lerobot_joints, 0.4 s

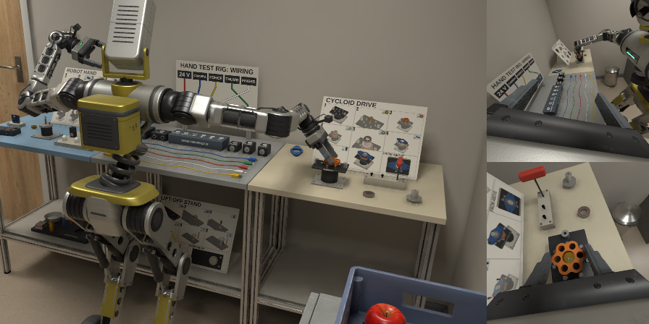R joints 47 83 -53 87 -136 87 96, 384 -658 100, 0 -66 -75, -100 0 0, 63. L joints 33 67 18 104 -41 91 -59, 340 291 404, 19 -94 -28, -90 -6 -43, 110. Torso joints 362. Base. Camera -1338 -905 704, 89 31 -35, 34 -94 3
{"right_j1.pos": 47.1, "right_j2.pos": 82.9, "right_j3.pos": -52.9, "right_j4.pos": 87.1, "right_j5.pos": -135.7, "right_j6.pos": 87.4, "right_j7.pos": 95.7, "right_grip.pos": 57, "left_j1.pos": 32.7, "left_j2.pos": 66.7, "left_j3.pos": 18.0, "left_j4.pos": 104.0, "left_j5.pos": -40.7, "left_j6.pos": 90.8, "left_j7.pos": -59.4, "left_grip.pos": 100, "t1.pos": 361.9, "forward.pos": 0.0, "left.pos": 0.0, "turn_left.pos": 0.0}

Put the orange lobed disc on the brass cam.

{"right_j1.pos": 46.8, "right_j2.pos": 83.1, "right_j3.pos": -53.0, "right_j4.pos": 87.2, "right_j5.pos": -135.5, "right_j6.pos": 86.9, "right_j7.pos": 95.9, "right_grip.pos": 48, "left_j1.pos": 32.7, "left_j2.pos": 66.7, "left_j3.pos": 18.0, "left_j4.pos": 104.0, "left_j5.pos": -40.7, "left_j6.pos": 90.8, "left_j7.pos": -59.4, "left_grip.pos": 100, "t1.pos": 361.9, "forward.pos": 0.0, "left.pos": 0.1, "turn_left.pos": 0.0}
